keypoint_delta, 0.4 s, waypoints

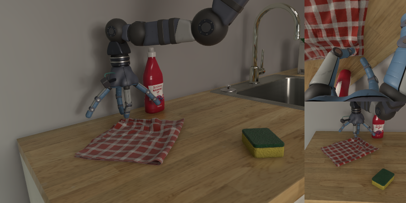R -103 242 785, 0 100 0, -39 0 92, 27, tips 0 -12 147, 113 0 130, 0 31 147, -114 0 129. Base. Camera 276, -2 26 97, 100 7 0

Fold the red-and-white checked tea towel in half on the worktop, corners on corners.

R500509500502500496498500504t500500500i501500499m500500500r500500500 B500500500
